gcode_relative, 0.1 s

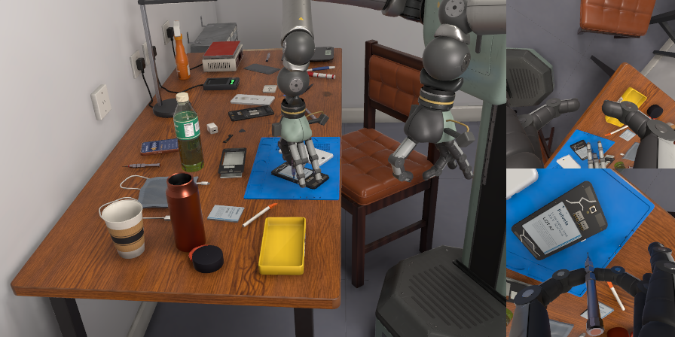R 540 -109 71, 4 0 -100, -7 100 -1, 5, tips 0 -13 129, 23 81 144, 0 10 131, -23 81 144. L 473 287 217, 18 1 -98, 98 -2 18, 26, tips 0 23 129, 23 -102 129, 0 -21 131, -23 -102 129. Base. Camera 1066 996 770, -30 -81 -49, -92 39 -8

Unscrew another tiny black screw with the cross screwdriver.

T1 G91 G1 X8.1 Y10.0 Z-2.7 A-0.1 B0.1 C-9.2 S0.0
T2 G91 G1 X0.0 Y0.0 Z0.0 A0.0 B0.0 C0.0 S26.5
